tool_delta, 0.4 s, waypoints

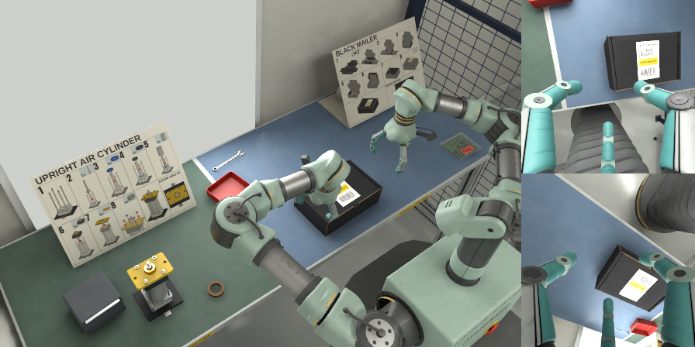R 427 1123 1084, 0 100 1, -80 1 -61, 100, tips 0 -58 146, 50 29 147, -50 29 147. L 182 1114 894, 1 94 35, 48 -31 82, 85, tips 0 50 146, 44 -25 146, -44 -25 147. Base. Camera 1318, 1 75 67, 100 -2 0

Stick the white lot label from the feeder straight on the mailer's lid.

done
